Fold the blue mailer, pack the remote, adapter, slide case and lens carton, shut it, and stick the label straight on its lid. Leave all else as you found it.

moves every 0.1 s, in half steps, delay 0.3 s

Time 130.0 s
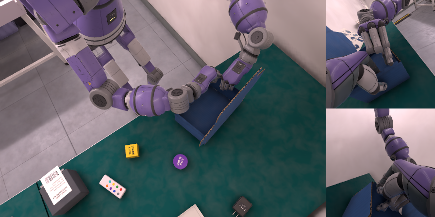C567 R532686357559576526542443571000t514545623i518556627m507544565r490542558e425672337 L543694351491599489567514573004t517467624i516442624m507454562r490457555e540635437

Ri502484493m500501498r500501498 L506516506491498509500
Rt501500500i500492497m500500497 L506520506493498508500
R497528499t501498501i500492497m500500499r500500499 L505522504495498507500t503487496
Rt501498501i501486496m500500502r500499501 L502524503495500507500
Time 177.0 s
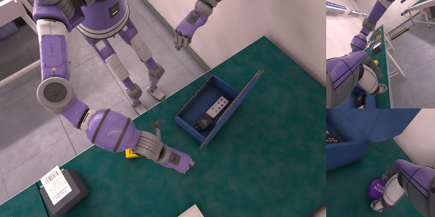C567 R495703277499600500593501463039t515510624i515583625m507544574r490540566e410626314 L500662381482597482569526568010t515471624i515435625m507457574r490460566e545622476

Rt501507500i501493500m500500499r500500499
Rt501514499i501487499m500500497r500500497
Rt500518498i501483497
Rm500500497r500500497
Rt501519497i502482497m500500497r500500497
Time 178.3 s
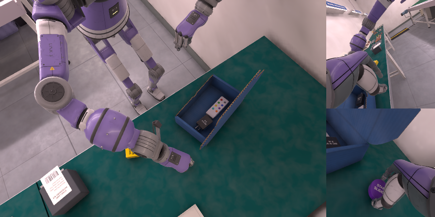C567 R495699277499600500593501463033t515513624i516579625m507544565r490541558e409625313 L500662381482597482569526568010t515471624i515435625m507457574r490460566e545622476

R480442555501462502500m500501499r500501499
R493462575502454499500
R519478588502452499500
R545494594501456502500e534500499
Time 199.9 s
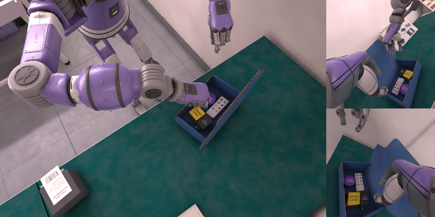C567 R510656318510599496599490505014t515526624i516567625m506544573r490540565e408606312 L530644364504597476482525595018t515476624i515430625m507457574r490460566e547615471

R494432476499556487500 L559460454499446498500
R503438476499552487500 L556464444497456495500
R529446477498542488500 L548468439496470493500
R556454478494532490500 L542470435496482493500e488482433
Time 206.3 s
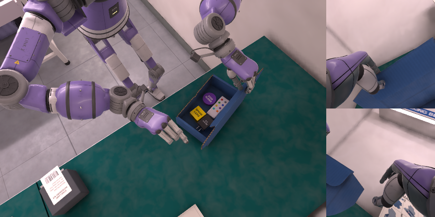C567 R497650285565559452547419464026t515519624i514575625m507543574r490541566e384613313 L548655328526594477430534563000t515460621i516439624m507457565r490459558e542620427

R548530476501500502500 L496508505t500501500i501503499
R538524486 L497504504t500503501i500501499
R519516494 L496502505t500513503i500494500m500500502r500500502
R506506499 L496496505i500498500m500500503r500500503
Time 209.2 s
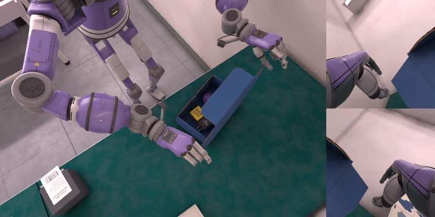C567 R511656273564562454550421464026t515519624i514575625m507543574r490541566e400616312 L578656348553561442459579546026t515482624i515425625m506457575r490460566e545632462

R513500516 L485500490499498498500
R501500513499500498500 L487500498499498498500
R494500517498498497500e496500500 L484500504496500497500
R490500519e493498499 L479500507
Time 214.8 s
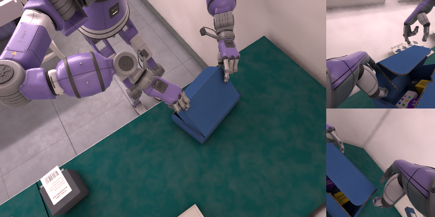C567 R495659317526595481586468459027t515518624i515577625m507543574r490541566e392603312 L538675351492570429485570570024t514479624i515424625m506457572r490459564e535650475

R543530549t500499501e572520510 L504508516480492546500
R530534534e548520508 L504508519477490554500
R517528518 L503508514481486547500t502498500i501504500m500500499
R506514506 L501506506492480532500t502497500i501506500r500500499
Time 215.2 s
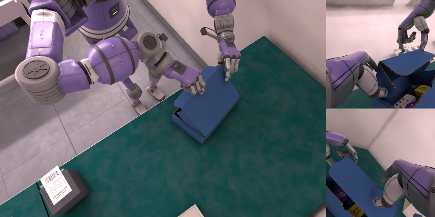C567 R510661334523595479586470458027t515518624i515577625m507543574r490541566e414603313 L538675352483563424473572565025t514480624i515423625m506457573r490459564e534651476

L499502503500478521500t502496499i501507499m500500497r500500498
Rt501501499i501499500 L499502507504478519500t502498500i500505500r500500497
L502504508508472518500i500504499e343622464
L507508508513464520500t501501500i499503499e333604439
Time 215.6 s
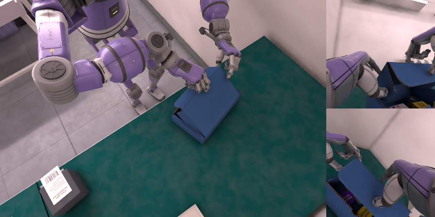C567 R513666337523595479586470458029t514517625i515577625m507543574r490541566e421606315 L538675354477548415446566552024t514479624i515424626m506457572r490459564e527659479

Ri500499500 L509512509517460523500t501501500i500502499m500500501r500500501e350572423
L511510503526472531500t501502500e419534428
Ri500498500 L511510496538486540500t501504501i500498501m500500504r500501505e501506440
Rt500500501 L512510493543496545500t501505501e549490443
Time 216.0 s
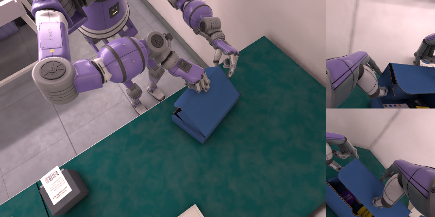C567 R513666337523595479586470458028t515517624i515577625m507543574r490541566e421606314 L539676355488551415427553542021t514478624i515427625m506457570r490459561e497682472

L511510491543502545500
Ri500498500 L507510492537510541500t502504500m500499501
L505508493529516536500
Ri500498500 L503508494521516530500t502502500
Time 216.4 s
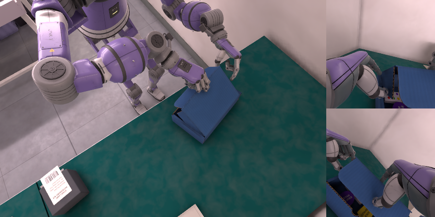C567 R513666337523595479586470458028t515517624i515577625m507543574r490541566e421606315 L541679355477567430412516545025t514481624i515425626m506457574r490460566e493685458

L502504495514512522500
L501502497507508512500
Lt502500501
Rt500500499 Lt502499500
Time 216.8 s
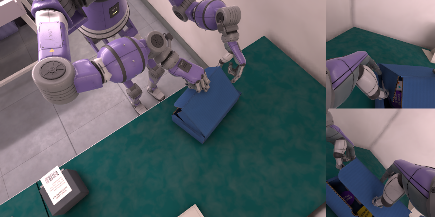C567 R513666337523595479586470458028t515517625i515576626m507543574r490541566e421606315 L541681354452570447417484554028t515483624i515425626m506456574r490460566e506680449

hold
Ri501497499
Lt502499500
Lt502498500
R497502499
Rt500503500i500497500
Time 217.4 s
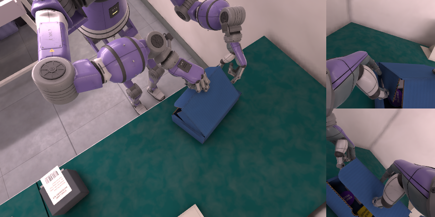C567 R513666337523595479586470458028t515517624i515577626m507543574r490541566e421606315 L541681354449570450419480556028t515483624i515425626m506456574r490460566e508678448

Rt500507500i500493500m500500498r500500498
R500500500m500500497r500500497 Lt501498500
Rt500506499m500500497r500500497
Rt500506499i501492499m500500497r500500497
Rm500500497r500500497
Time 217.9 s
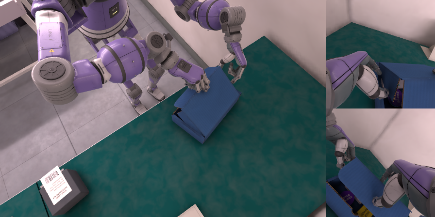C567 R513666337523595479586470458026t515519624i515576625m507543574r490541566e421606314 L541681354449570450419481556027t515482624i515425626m506456574r490460566e508678448

Rt500502500i500495499m500500497r500500497
Rt500500501i500497499r500501498
Rt500498501i500498500r500501500 L497502499503500505500
Ri500499500m500500501r500500502 L496508500512500521500
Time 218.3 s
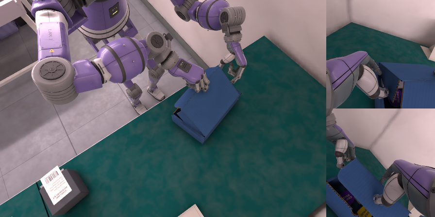C567 R513666337523595479586470458019t515525623i515573625m507543570r490541561e421606314 L541682354449570450419481556026t515481624i515425626m506456574r490460566e508678448

R500506500496500497500t500498500m500500502 L496512500519498535500
R499518498490498490500t500498500i500499500m500500503r500499502 L496510500520490532500
R499530498488496486500r500500502 L493510499517484523500t502501500
R501532497491498489500m500500502r500500502 L494510501511488512500t502502500
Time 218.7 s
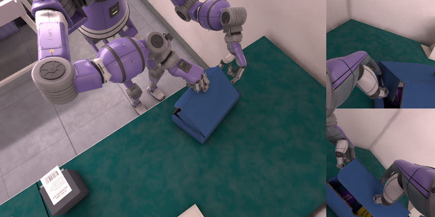C567 R513666337523595479586470458020t515524624i515573625m507543568r490541560e421606314 L540682354444568452421473555025t515480624i515425626m506456574r490460566e509677446

R506528494494500494500 L498510501506500506500i498497500
R509524491499500498500t499499500 L504510503499518507500
R509524491i501500500m500500501r500500501e505508502 L508510502497530511500t502502500i497495500
R502530495495500496500 L511510503499536514500t503502500i497494500
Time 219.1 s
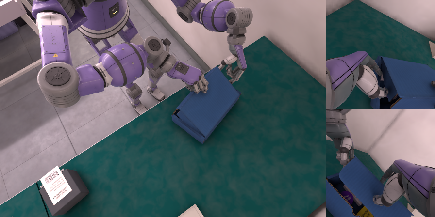C567 R513670337531591473584461462022t516522624i515573625m507543571r490541563e420612314 L539682354436562454423454545023t514480624i517428625m506456574r490460566e511675442

R497534499491500491500 L512508505502532515500t502501500i497493500
R491534505490500490500 L507508505501518511500t500500501i497492501
R486528508t500501500i500499500 Lt499499500
R476522514507500508500i500499500 Lt498499500i497491501
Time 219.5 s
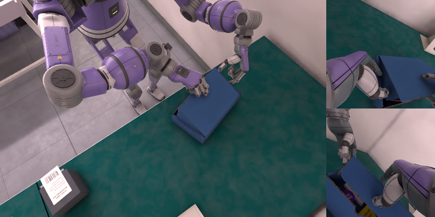C567 R514675336533590472583458462025t516519624i515574625m507543572r490541564e421615315 L540683355424556466436451559025t516482624i516429625m506456574r490460566e516671439

R471518514519500522500t500499500i500498500e491480496 Li497491501
R478514510525500529500t500498500i501497500e498464497 Li496490501
R490514508528500530500t500497500i501498500e506464499
R496512505528500530500t500496500i501498500 Li497489500
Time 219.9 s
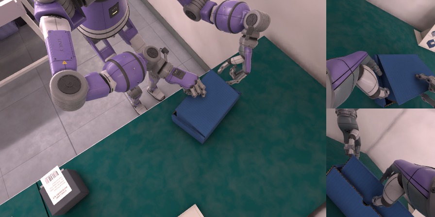C567 R512680337536588468581453464027t516519624i515578626m507543572r490541564e420621315 L541682356419552472444448565025t516482625i516428625m506456574r490460566e518669438

R499512503524500528500t499495500i500501500
R500512500520500523500i500501499m500500501r500500501 Li497488500
R500512500515500519500i500501499 Li497487500
R502510499510500510500m500500501
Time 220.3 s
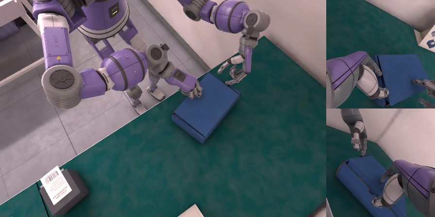C567 R507683340514598488589482457031t516516624i515580626m507543572r490541564e421614314 L541682356419552471444448564025t515481624i515428625m506456574r490460566e518669438

R502510499506500506500m500500501 Li497486501
hold
Ri500498501 Li497486501
Rr500499501 Li497486500
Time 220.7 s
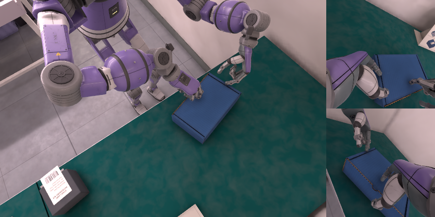C567 R506685341502600499590498456036t515512624i515583625m507543573r490541565e422611315 L541682356419552472444448565025t515481624i515427625m506456574r490460566e518669438

Ri500497501 Li497485500
R500502500t500504500i501495500 L500504500t500496500i499498501
R500482500t500509500i501490500 L503484501503500498500i500502500r500500499
R495462496500500500500t500502500i501497500e493470499 L505466502501504493500t501491499i501509499m500500498r500499498
R485454485498500497500t501509499i501492499m500500498r500501498 L513464507496512481500t501485497i502518496m500500497r500500497
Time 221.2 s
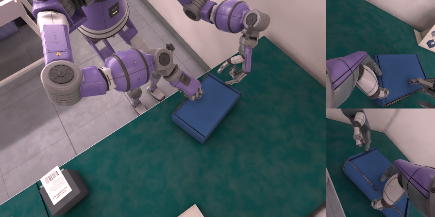C567 R506685341501600500590499456036t515512624i514582625m507543574r490540566e423611315 L541682356419552471444448565025t515481624i515427625m506456574r490460566e518669438

R469462469496500493500t500499500i500499500m500500499r500500499 L520474512494520469500t501484496i502518495m500500497r500500497
R449484449494502490500t500503500i500496500m500500501 L526484513493526458500t499505501i499494501m500500502r500500502
R434498431492502486500t500503500i500496500m500500501e395510488 L527488515491530455500m500500502
R431504429493500483500t500499500i499500500r500500501e388514496 L528490517490530453500m500500502
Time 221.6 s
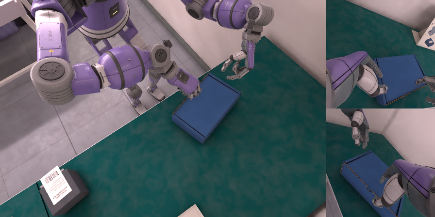C567 R504678339502600499590498456023t515520624i516574625m507543573r490540565e420606314 L543676357423560476443454568006t516469623i516439623m506456572r490460564e521667438

R436504439492500486500t500502500i500498500e401512503 L528490517490530453500m500500501
R447506450494502490500t499500500i500501500 L528490517490530453500t500501500
R461506462496502493500t500501500 L527492519490530453500
R482502480497500495500 L527490519490530453500
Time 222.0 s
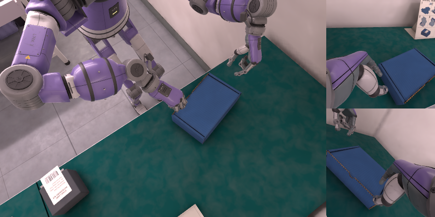C567 R493677326512599494589487456021t515522624i515571625m507543574r490540566e399607312 L549675360441579485447475581017t515475624i515431625m506456573r490460566e525663441

R494502494 L526492518491530455500
L525494516492528456500
L522494515492526461500
L518496515493522467500
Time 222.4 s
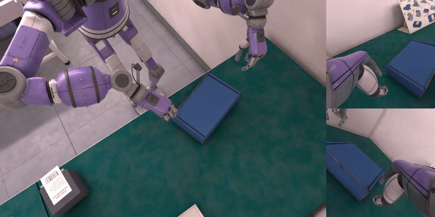C567 R484678318518598491588480456021t515522624i515572625m507543574r490540566e386610313 L557673365474596489465501594019t515476624i515430625m506456574r490460566e528662447

L513498511495514478500
L507498505498508488500
hold
hold
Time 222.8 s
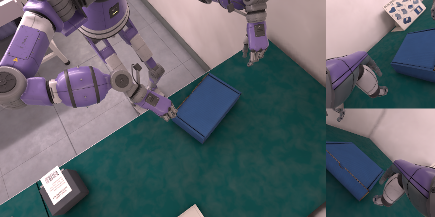C567 R484678318518598491587480456021t515522624i515572625m507543574r490540566e385610313 L562672368499599487484513598019t515476624i515430625m506456574r490460566e529662454

B500501498
B499504488
B497509472
B495514456
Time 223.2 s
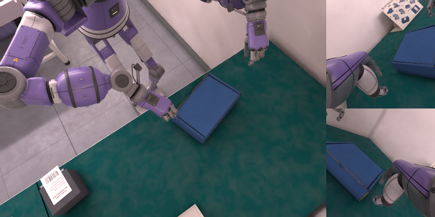C567 R484678318518598491587480456021t515522624i515572625m507543574r490540566e385610313 L563671368502599486487514598019t515476624i515430625m506456574r490460566e529662455

R501498502 B493518444
B493520437
B493522433
B493521436
